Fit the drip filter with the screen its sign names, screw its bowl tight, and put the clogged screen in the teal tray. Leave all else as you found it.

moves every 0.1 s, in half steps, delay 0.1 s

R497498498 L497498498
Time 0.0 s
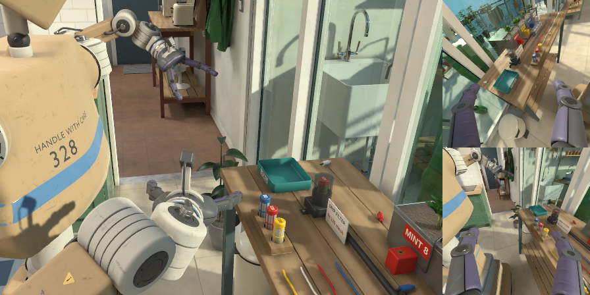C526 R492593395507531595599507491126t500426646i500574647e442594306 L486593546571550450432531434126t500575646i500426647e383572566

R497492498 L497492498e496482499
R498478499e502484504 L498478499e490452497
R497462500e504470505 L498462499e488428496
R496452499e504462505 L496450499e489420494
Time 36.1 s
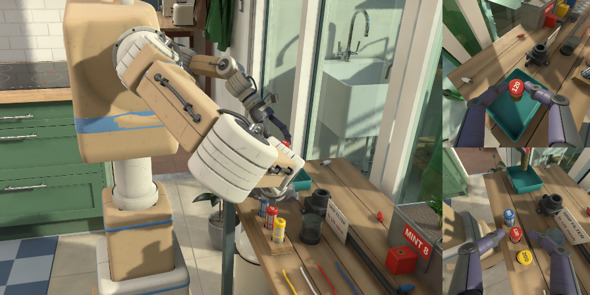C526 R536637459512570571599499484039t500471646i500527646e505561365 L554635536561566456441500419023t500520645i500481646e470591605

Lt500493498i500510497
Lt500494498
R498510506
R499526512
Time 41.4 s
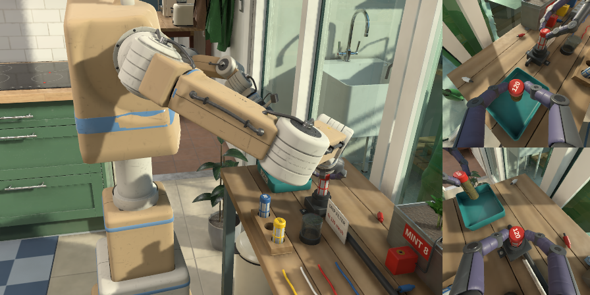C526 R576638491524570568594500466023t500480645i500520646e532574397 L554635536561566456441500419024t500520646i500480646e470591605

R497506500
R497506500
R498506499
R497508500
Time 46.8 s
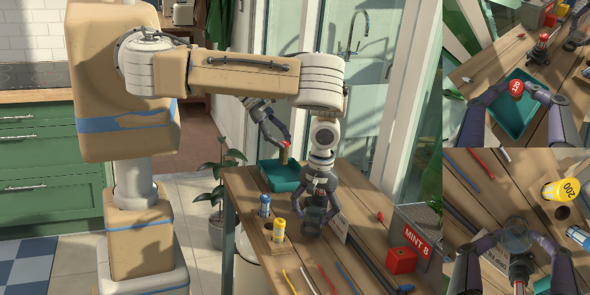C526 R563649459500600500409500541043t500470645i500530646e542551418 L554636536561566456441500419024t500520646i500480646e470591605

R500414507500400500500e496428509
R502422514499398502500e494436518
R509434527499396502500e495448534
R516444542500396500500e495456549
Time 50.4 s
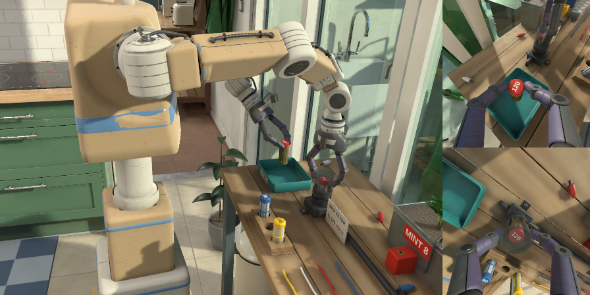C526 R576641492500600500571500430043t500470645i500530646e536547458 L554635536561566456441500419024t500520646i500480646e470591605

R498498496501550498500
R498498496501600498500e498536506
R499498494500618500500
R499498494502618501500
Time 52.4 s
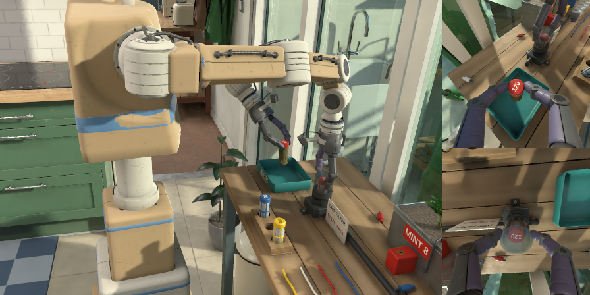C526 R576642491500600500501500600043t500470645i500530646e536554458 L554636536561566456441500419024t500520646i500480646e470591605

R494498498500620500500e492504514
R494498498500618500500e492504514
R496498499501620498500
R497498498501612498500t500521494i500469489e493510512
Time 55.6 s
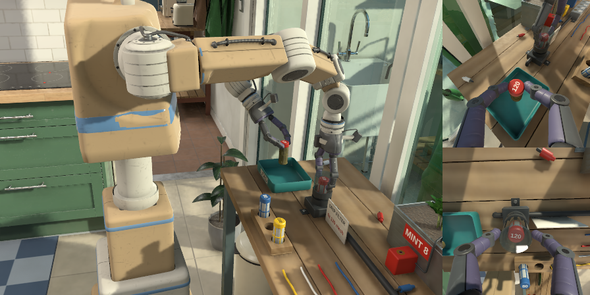C526 R576642491500600500526500403053t500464646i500534646e537549457 L554636536561566456441500419024t500520646i500480646e470591605

R497496498500430500500
R497496498500474500500t500505500
Rt500501500i500499500
Rt500511497i500484496
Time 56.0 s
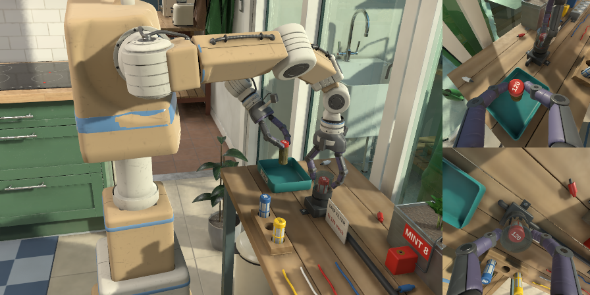C526 R576642491500600499571500430048t500468646i500532647e537547457 L554635536561566456441500419024t500520646i500480646e470591605

Rt500521493i500469490
Rt500528489i500460483
Rt500527490
Rt500528490i500461483
R496496495501508498500
R496496495501550498500
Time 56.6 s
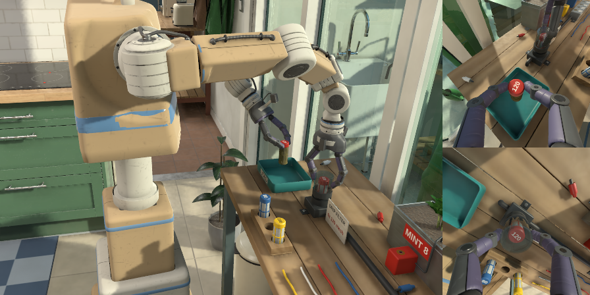C526 R576642491500600500571500429043t500470645i500530646e537547457 L554636536561566456441500419024t500520646i500480646e470591605

R498496496502594501500
R498496496502614501500
R496496495500618500500
R496496495500622500500
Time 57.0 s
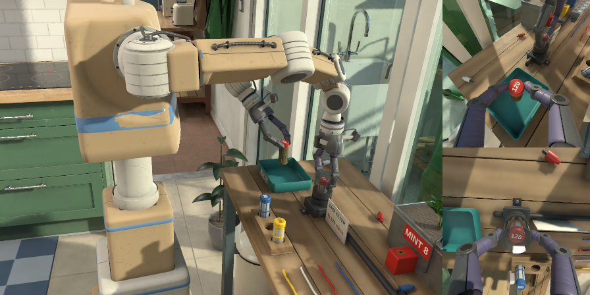C526 R576642491500600500510500400043t500470645i500530646e537550457 L554636536561566456441500419024t500520646i500480646e470591605

R496496495500618500500
R496496495500620500500e492512514
R496496495500622500500
R495496494501622498500e498508503
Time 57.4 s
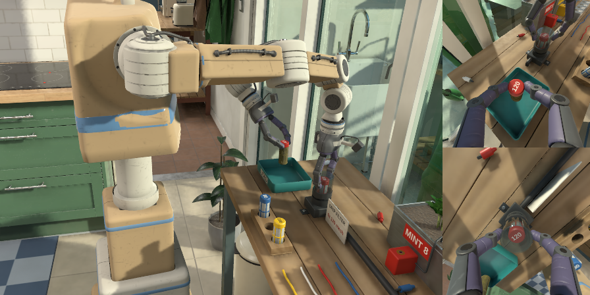C526 R576642491500600500429500430043t500470645i500530646e536554459 L554635536561566456441500419024t500520646i500480646e470591605

R495496494501620498500e501502498
R495496494500616500500e499500504
R495496494500618500500e498502506
R495496494500620500500e497504508
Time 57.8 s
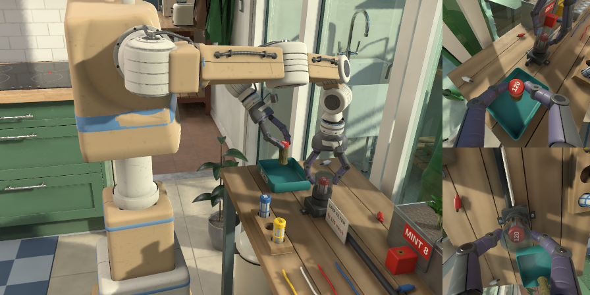C526 R576642491500600500401500512043t500470645i500530646e536555459 L554636536561566456441500419024t500520646i500480646e470591605

R495496494500620500500e497502508
R494496495500618500500e498500506
R494496495500618500500e497502508
R494496495500620500500e496502509
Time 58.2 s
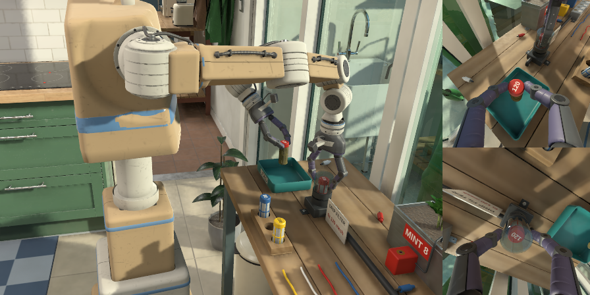C526 R576642491500600500448500585043t500470645i500530646e536555459 L554636536561566456441500419024t500520646i500480646e470591605

R494496495500618500500e497500508
R494496495500618500500e495502506
R494496495500618500500e496506509
R494496495500620500500e497506508
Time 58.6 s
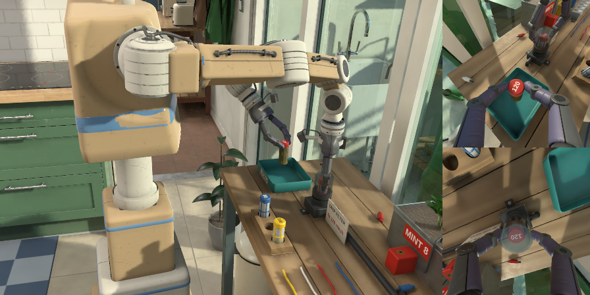C526 R576642491500600500534500594043t500470645i500530646e536554459 L554636536561566456441500419024t500520646i500480646e470591605

R494496495501620498500e498506503
R495496496501620498500e498506503
R495496496500610500500t500521493i500469489e496502509
R495494496500568500500t500507499i500489498
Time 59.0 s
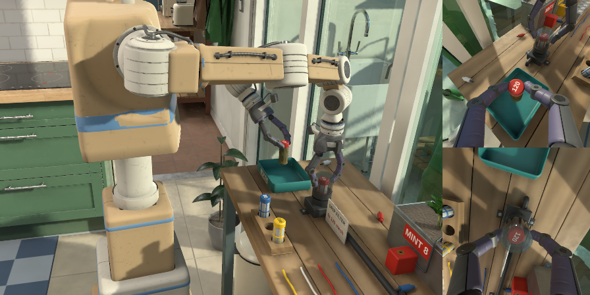C526 R576643491500600500594500533043t500470645i500530646e536555459 L554636536561566456441500419024t500520646i500480646e470591605

R495496496500526500500t500499500i500501500
Rt500497500i500503500
R494496495500490500500t500498500i500504500
R494496495500450500500
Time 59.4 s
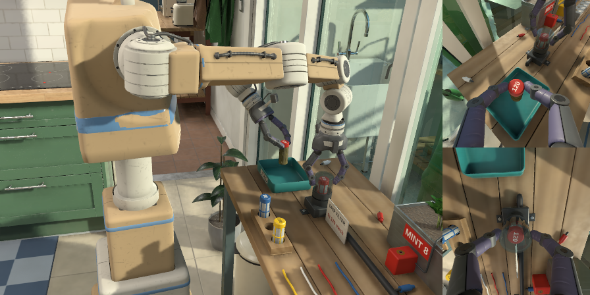C526 R576642491500600500599500514049t500466646i500532646e536555459 L554635536561566456441500419024t500520646i500480646e470591605

R494496495500406500500t500499500
R494498495500386500500
R494498495500384500500
R494496495500382500500
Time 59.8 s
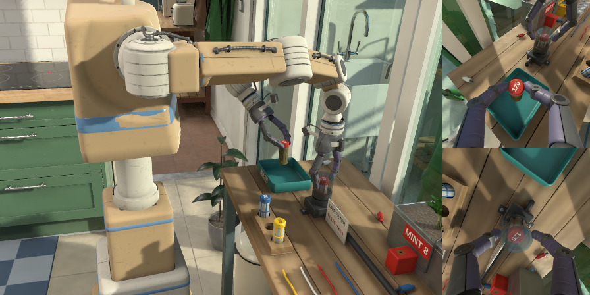C526 R576642491500600500567500574052t500465646i500534646e536553458 L554636536561566456441500419024t500520646i500480646e470591605

R495496496500384500500i500501500e499492504
R495498496500380500500e498502506
R497496498500382500500e496508509
R495496496500382500500e498506506
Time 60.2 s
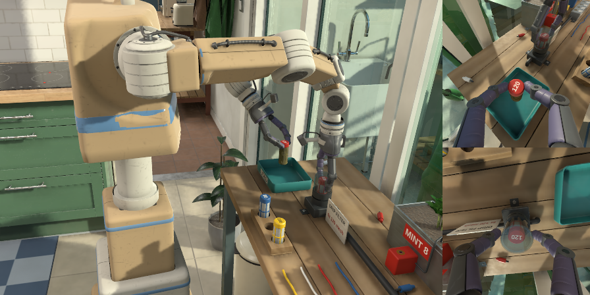C526 R576642491500600500496500600053t500465646i500535646e537550457 L554635536561566456441500419024t500520646i500480646e470591605

R495498496500384500500e497508508
R495498496500382500500t500499500
R495498496500382500500e497502508
R495496496500380500500e497508508
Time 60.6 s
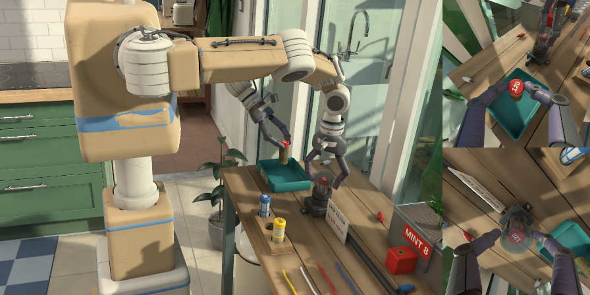C526 R576642491500600500413500550053t500465646i500535646e537550457 L554636536561566456441500419024t500520646i500480646e470591605

R495496496500382500500e497510508
R497496498500382500500
R495498496500382500500e497500508
R495496496501382498500e499510502
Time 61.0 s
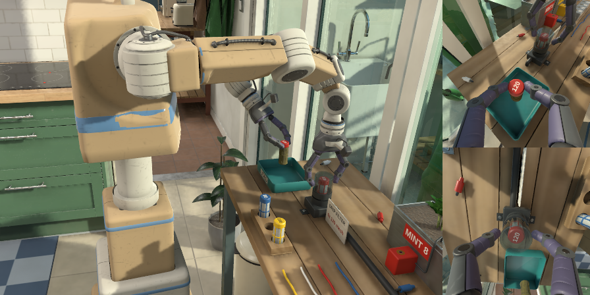C526 R576642491500600500407500463054t500464646i500535646e537549457 L554636536561566456441500419024t500520646i500480646e470591605

R495498496501384498500
R496498495500382500500e497506508
R495496496498382499500e496512509
R495498496500380500500
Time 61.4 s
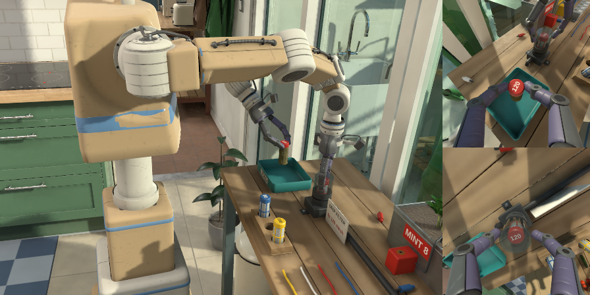C526 R576642491500600500471500404054t500464646i500535646e537549457 L554636536561566456441500419024t500520646i500480646e470591605

R496496495500382500500e498502506
R495496496500382500500
R495498496500390500500t500505500i500495500
R495498496500432500500
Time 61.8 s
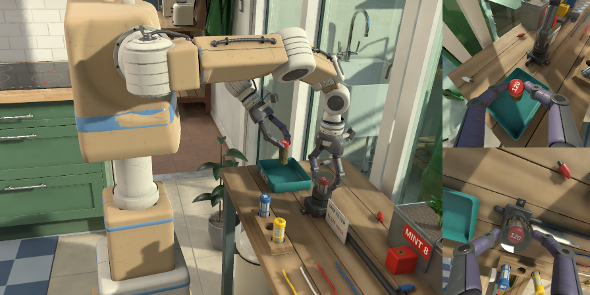C526 R576642491500600500547500412054t500464646i500535646e537549457 L554636536561566456441500419024t500520646i500480646e470591605

R495496496500476500500t500505500
Rt500501500i500499500
Rt500511498i500485497
Rt500521494i500470490
Rt500528490i500461484
R497498498
Rt500529489i500461483
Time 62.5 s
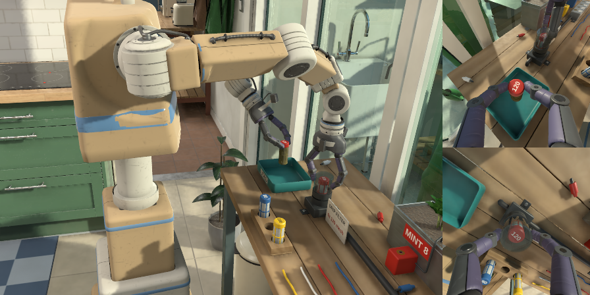C526 R576642491500600500571500430044t500469646i500530646e537547457 L554635536561566456441500419024t500520646i500480646e470591605

Rt500528490
R497496498501508498500
R497496498501550498500
R500496497500594500500
R500496497500614500500
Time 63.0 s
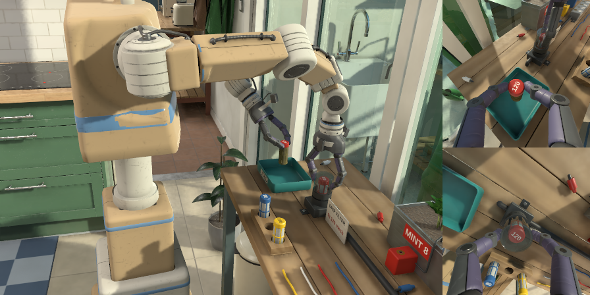C526 R576642491500600500560500420044t500470646i500530646e537548457 L554636536561566456441500419024t500520646i500480646e470591605

R498496496501620498500
R499496494501620498500
R499496494500622500500
R499496494500620500500
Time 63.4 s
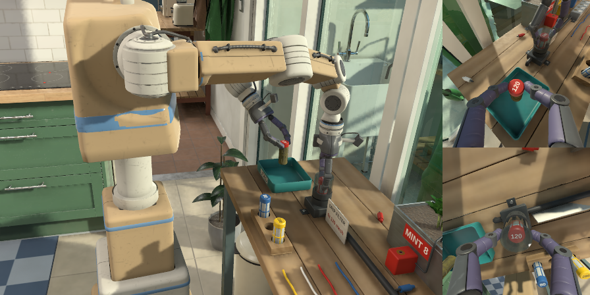C526 R576643491500600500477500403044t500470646i500530646e537553458 L554636536561566456441500419024t500520646i500480646e470591605

R498496493500622500500e494510511
R498496493500620500500e498498503
R496496492500622500500
R496496492500620497500e498508503
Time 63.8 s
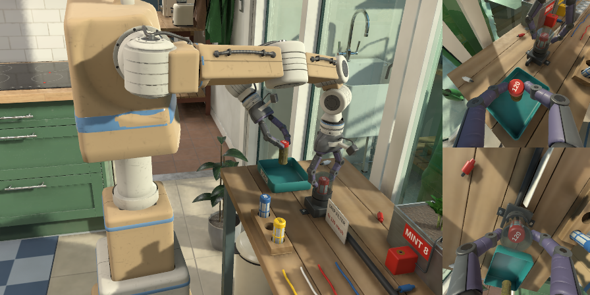C526 R576643492500600500410500457044t500470646i500530646e536555459 L554636536561566456441500419024t500520646i500480646e470591605

R496496492498622499500e498500503
R494496491500622500500e498500503
R494496491500622500500e495504506
R493498492500620500500e495502506
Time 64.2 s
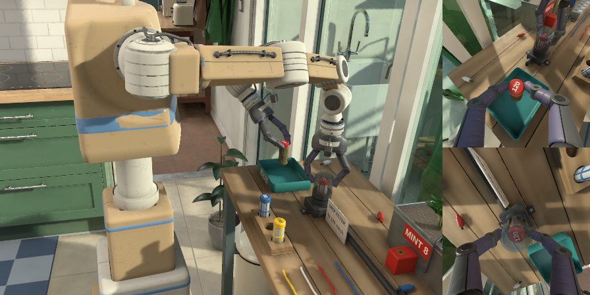C526 R576643492500600500410500544044t500470646i500530646e536555459 L554636536561566456441500419024t500520646i500480646e470591605

R493496492500620500500e495504506
R493496492500622500500e496502505
R492496494500622500500e497504508
R492496494500618500500e495506506
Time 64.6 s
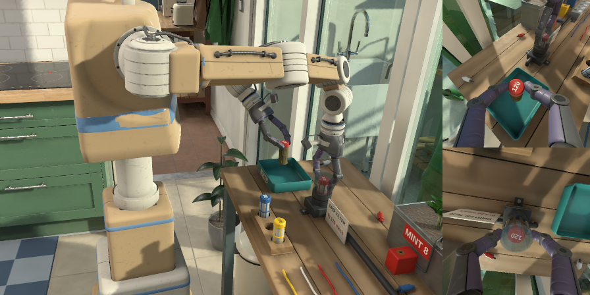C526 R577643491500600500479500598044t500470646i500530646e536555459 L554636536561566456441500419024t500520646i500480646e470591605

R491496496500620500500e495504506
R491496496500618500500e496502505
R492496497500618500500e495500506
R492496497500616500500e496504509
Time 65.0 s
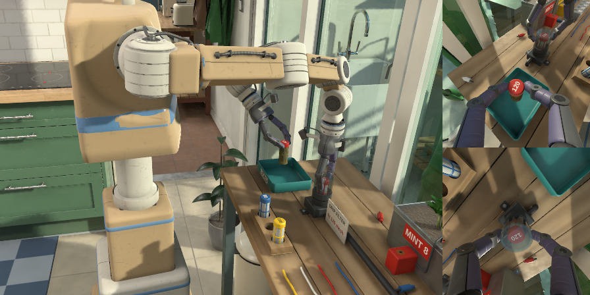C526 R576643491500600500564500577044t500470646i500530646e536555459 L554635536561566456441500419024t500520646i500480646e470591605

R494496498501610498500t500521493i500469489e494510511
R494496498501572498500t500507499i500489498
Rt500499500i500501500
Rt500497500i500503500
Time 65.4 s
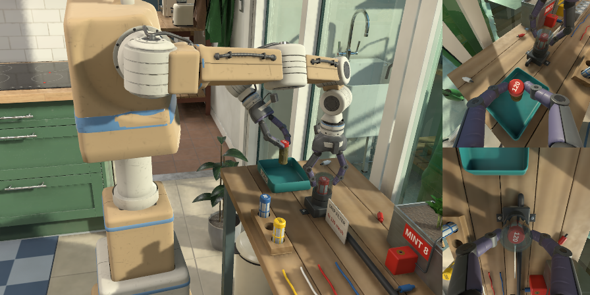C526 R576643491500600500599500515044t500469646i500530646e535556460 L554635536561566456441500419024t500520646i500480646e470591605

R494496498500492500500t500497500i500504500
R494498498500454500500
R494498495500414500500
R493496492500396500500
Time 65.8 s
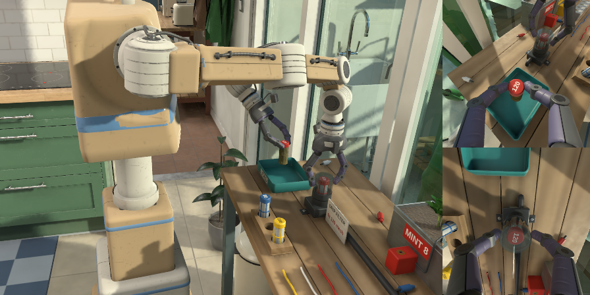C526 R576643492500600500596500528052t500465646i500534646e535556460 L554636536561566456441500419024t500520646i500480646e470591605

R495496494500392500500
R494498495500390500500
R494496495500390500500
R495496496500392500500e499494504
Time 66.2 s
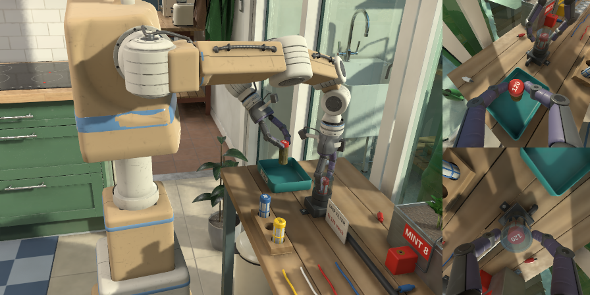C526 R576643491500600500547500588053t500465646i500534646e537552458 L554636536561566456441500419024t500520646i500480646e470591605

R495496496500392500500e498504506
R495498496500392500500
R495498496500392500500e497506508
R497496498500392500500
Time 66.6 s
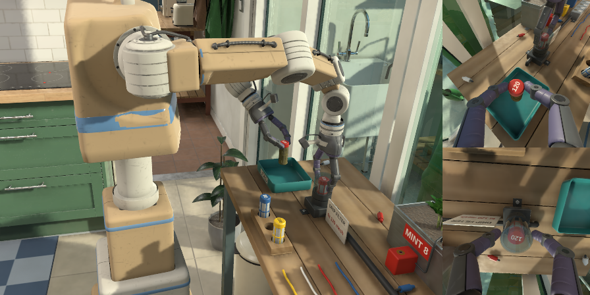C526 R576643491500600500467500595053t500465646i500534646e537550457 L554636536561566456441500419024t500520646i500480646e470591605

R495498496500394500500e497506508
R495496496500392500500e497508508
R496496495500390500500e497510508
R495496496498390499500
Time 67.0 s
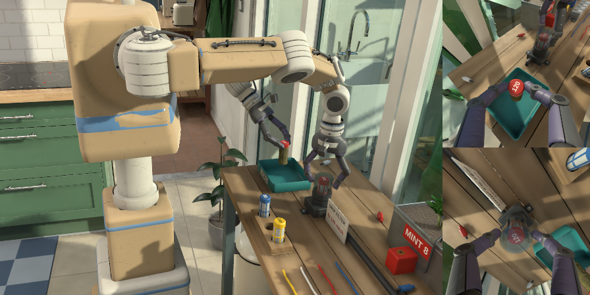C526 R576643491500600500409500542053t500465646i500534646e537550457 L554636536561566456441500419024t500520646i500480646e470591605

R495498496500400500500t500505500i500495500e497502508
R495498496500436500500
R495498496t500505500
Rt500501500i500499500
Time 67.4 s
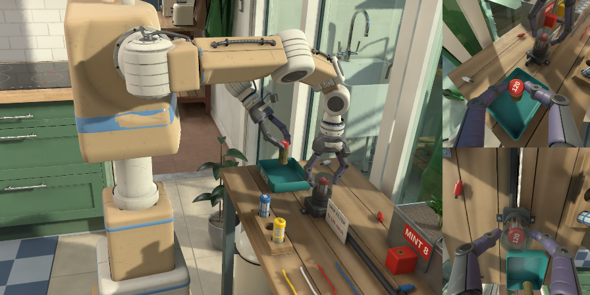C526 R576643491500600500403500475048t500467646i500532646e537550458 L554636536561566456441500419024t500520646i500480646e470591605

Rt500511498i500485497
Rt500521493i500470490
Rt500529489i500461483
hold
Rt500529490i500461483
R495496496501506498500t500528490
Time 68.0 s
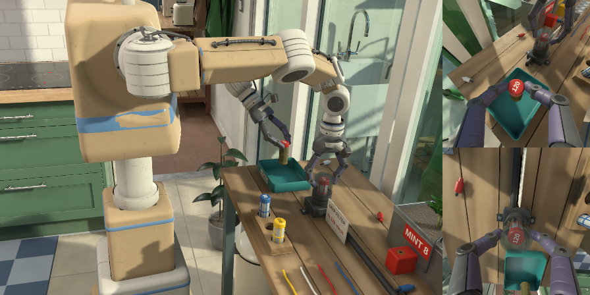C526 R576643491500600500403500474043t500470646i500530646e537550457 L554636536561566456441500419024t500520646i500480646e470591605

R495496496501540498500
R495496496500578500500
R495496496500594500500
R497496498500596500500
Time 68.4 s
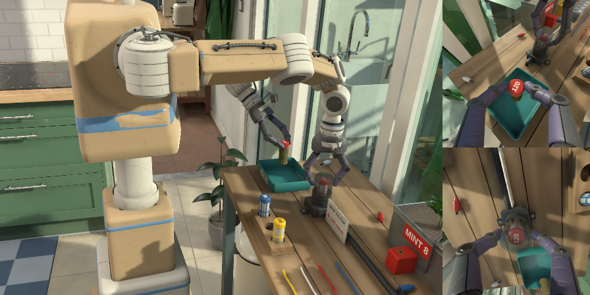C526 R576643491500600500401500513043t500470646i500530646e537551457 L554636536561566456441500419024t500520646i500480646e470591605

R497496498500598500500
R495496496501600498500
R495496496501598498500e498510503
R495496496500598500500e496502509
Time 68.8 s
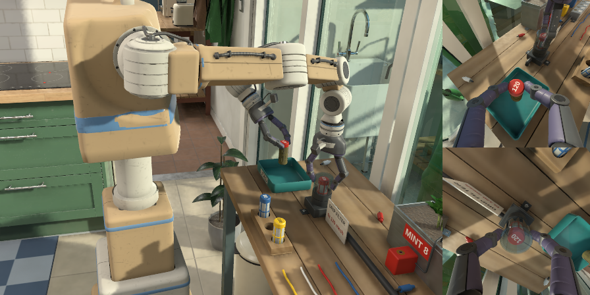C526 R576643491500600500435500576043t500470646i500530646e536556459 L554635536561566456441500419024t500520646i500480646e470591605

R497496498500598500500e496498509
R498496496500600500500
R496496495501600498500e498506503
R496496495500596497500e500502500
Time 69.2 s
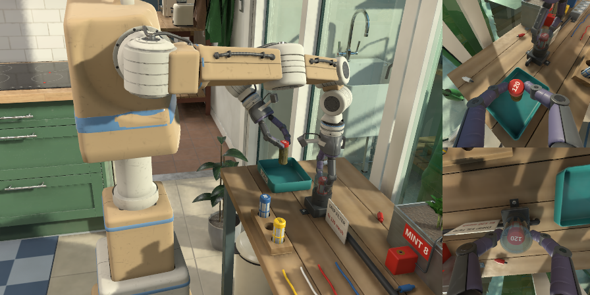C526 R576643491499600500503500600043t500470646i500530646e535556460 L554635536561566456441500419024t500520646i500480646e470591605

R496496495500588500500e498500503
R496496495500578500500e498500506
R496496495500562500500
R498496493501546498500
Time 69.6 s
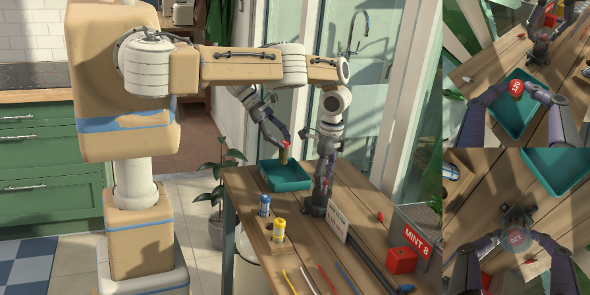C526 R576643491500600500561500580043t500470646i500530646e535556460 L554636536561566456441500419024t500520646i500480646e470591605

R498496493501532498500e500502500
R498496493500524500500
R496496495498520499500e494500508
R496496495498520499500
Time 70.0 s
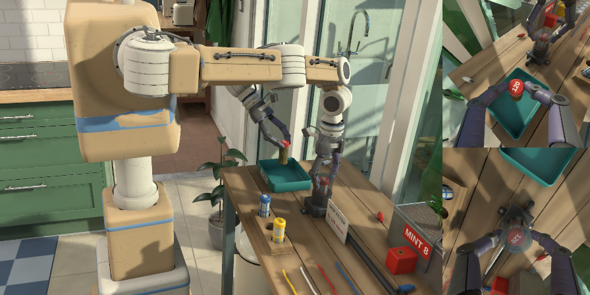C526 R576643491500600500577500564043t500470646i500530646e535556460 L554635536561566456441500419024t500520646i500480646e470591605

R498496493500516500500
R496496492500510500500
R496496492501508498500
R496496492501508498500
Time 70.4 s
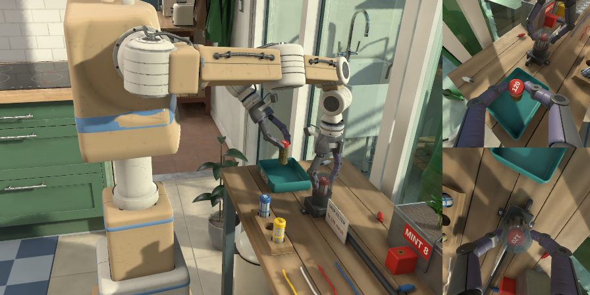C526 R576643491500600500583500556043t500470646i500530646e535556461 L554636536561566456441500419024t500520646i500480646e470591605

R496496492500508500500
R496496495500506500500
R496496495498506499500
R496496492500508500500
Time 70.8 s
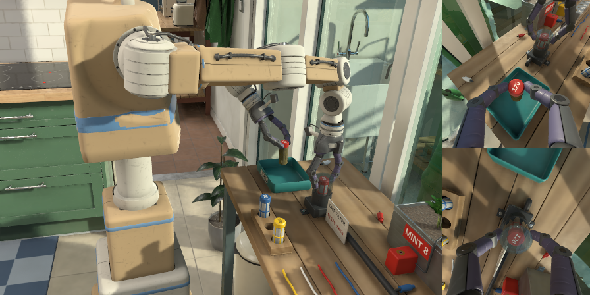C526 R576643491500600500585500553044t500469646i500530646e535556460 L554635536561566456441500419024t500520646i500480646e470591605

R494496495500498500500
R494496495500496500500
hold
hold
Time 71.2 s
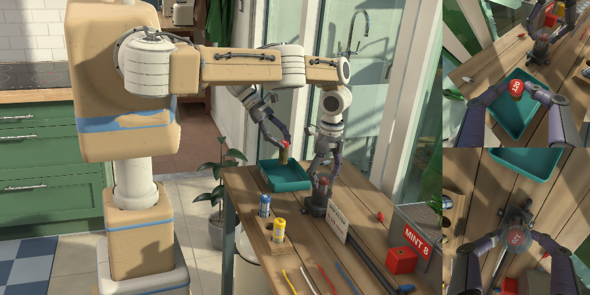C526 R576643492500600500584500554043t500470646i500530646e535556460 L554636536561566456441500419024t500520646i500480646e470591605

hold
Rt500518495i500475492 L498520499
Rt500503499i500495499 L498542499
R494496495500504500500t500498500i500502500 L497548498
Rt500496500i500503500e501494498 L497544498
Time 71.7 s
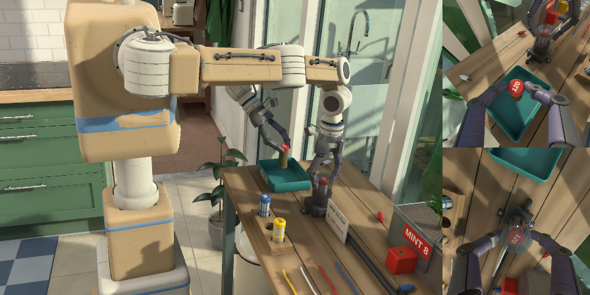C526 R576643492500600500584500554045t500469646i500530646e535556460 L554640536561566456441500419024t500520646i500480646e469593604

Rt500493500i500508500 L498532499
Rt500487500i500514500 L498520499
Rt500490500 L497510498
Rt500495500i500507500
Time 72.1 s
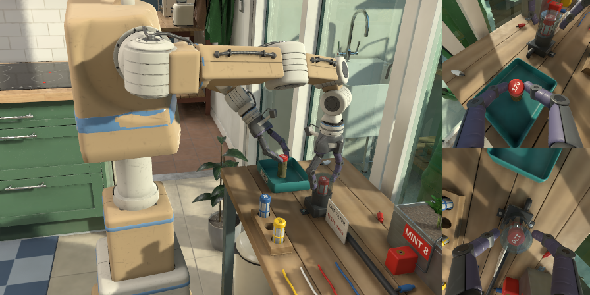C526 R576643491500600500585500553060t500461646i500538646e535555459 L554648536561566456441500419024t500520646i500480646e467596602

hold
hold
hold
hold
L500498497
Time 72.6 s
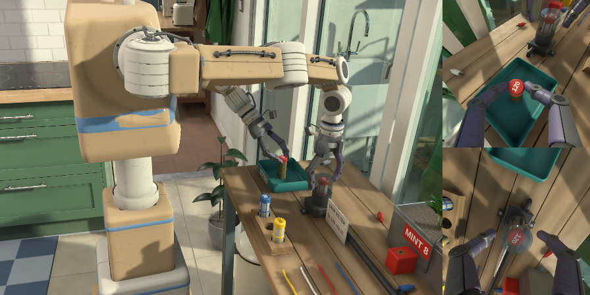C526 R576643491500600500585500553072t500456646i500544646e535555460 L554649536561566456441500419024t500520646i500480646e467597602

hold
R492498494
L498498496
hold
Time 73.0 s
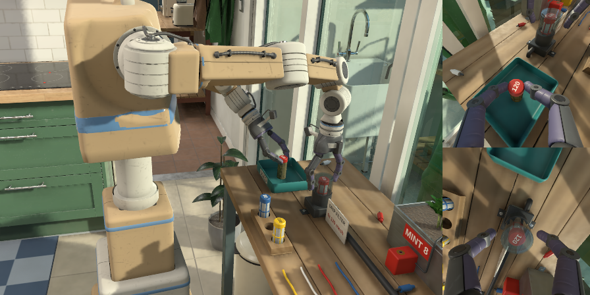C526 R576643491500600500585500553072t500456646i500544646e536555459 L554649536561566456441500419024t500520646i500480646e467597602

R495496496
R495484496 L498498499t500496499i500505499
R495462496 Lt500501500i500501500
R490444493502502497500 Lt500502500i500498500
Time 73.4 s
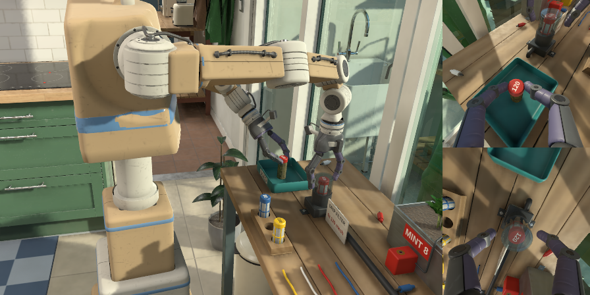C526 R576642491500600500585500553072t500456646i500544646e536554459 L554649536561566456441500419024t500520646i500480646e467597602

R483432487506502492500e527442432 Lt500504500i500496500
R472438481508500486500e525442411 L497488498t500510500i500489500e505492504
R461452475513498480500e520464397 L494466501t500516500i500483500
R453470472515498477500e513488394 L485448506i500486500
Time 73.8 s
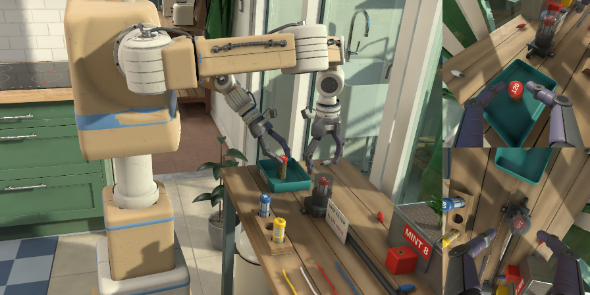C526 R572629489508600504585490552072t500456646i500544646e541543444 L554648536561566456441500419039t500528646i500473647e467595602

R455472476519500472500e505492411 L482424511i500492500
R451482475517500471500 L473424519
R451482475516500472500 L467424523
R453482476518498473500 L469434521
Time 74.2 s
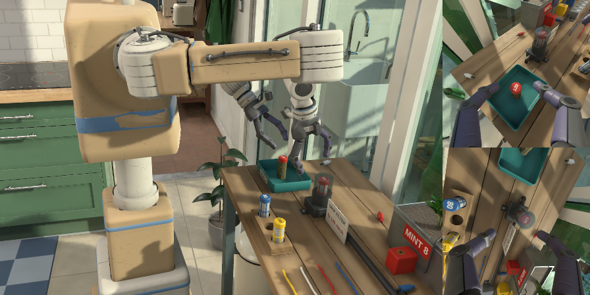C526 R564624484530594517580465549072t500456646i500544646e543541423 L549633539561566456442501419059t500538646i500462647e467591608

R455482476518498473500 L475452516
R461484478514500475500 L484470511
R472488484509500484500e500494497
R482492491504500491500e498492499 L497496500
